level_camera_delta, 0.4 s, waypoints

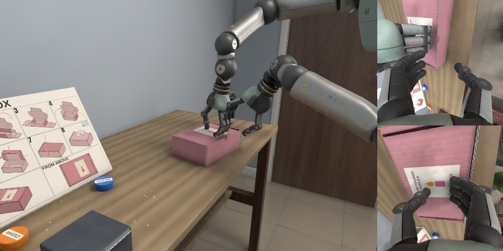R 99 323 984, -13 98 12, 74 17 -65, 39, tips 0 -29 145, 23 28 146, 0 27 146, -23 28 146. L 170 268 874, -44 83 35, 64 56 -52, 60, tips 0 39 145, 23 -38 147, 0 -38 146, -23 -38 147. Base. Camera 423, 0 30 95, 100 -2 0

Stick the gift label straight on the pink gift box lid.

R499480502500500500501t500500500i500501500m500501500r500500501 L499501500500500500501t500500500i500500499m500500500r500500500 B500500500
